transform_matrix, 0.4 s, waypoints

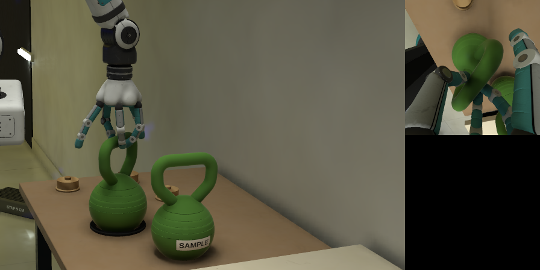R 382 128 214, -1 -1 -100, 45 -89 0, 24, tips 0 -19 146, 89 -29 145, 12 15 146, -3 21 145, -90 -29 145. Base. Camera 148 -1409 605, 27 94 -23, 96 -27 4
matrix: 0.891 0.454 -0.007 0.382 0.454 -0.891 -0.009 0.128 -0.011 0.005 -1.000 0.214; gripper: 0.024; thumb: 0.000 -0.019 0.146; index: 0.089 -0.029 0.145; middle: 0.012 0.015 0.146; ring: -0.003 0.021 0.145; little: -0.090 -0.029 0.145
base: 0.000 0.000 0.000

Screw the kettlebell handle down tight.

matrix: 0.984 0.179 -0.005 0.384 0.179 -0.984 -0.001 0.131 -0.005 0.000 -1.000 0.216; gripper: 0.009; thumb: 0.002 0.002 0.132; middle: 0.000 0.004 0.137; ring: -0.015 -0.009 0.134; little: -0.089 -0.029 0.145
